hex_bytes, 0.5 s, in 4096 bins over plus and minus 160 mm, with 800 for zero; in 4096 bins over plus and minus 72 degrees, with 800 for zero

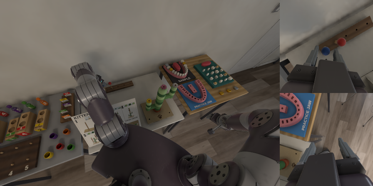R 492 673 219, 31 90 30, 71 -1 -70, 78. L -349 768 605, 13 92 36, 94 0 -34, 51. Base. Head 25 57. Camera 892, 0 84 55, 100 0 0

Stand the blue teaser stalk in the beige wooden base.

8008008008008008002AA7C57FE89B800800800751800800800800800
